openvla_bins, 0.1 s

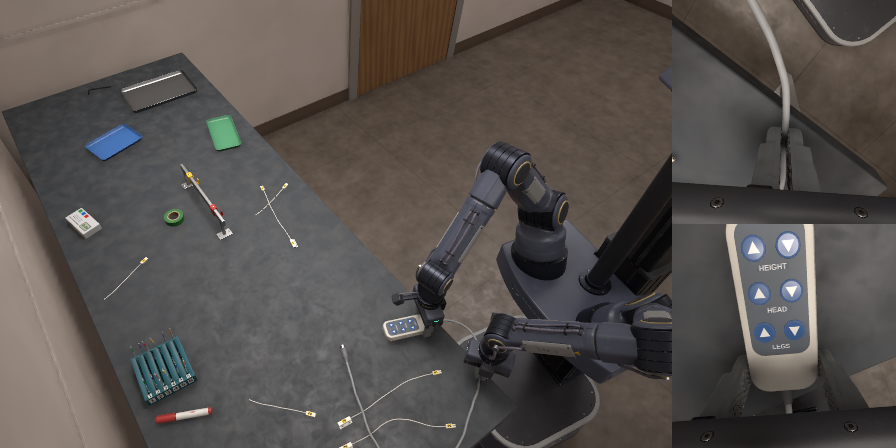R 242 276 1365, 0 66 76, -23 -73 64, 54. L 377 392 1280, 0 65 76, 93 27 -23, 5. Base. Camera 1239, 0 -65 -76

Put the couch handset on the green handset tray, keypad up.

128 120 120 128 131 130 103 127 120 118 128 128 128 0 128 128 128
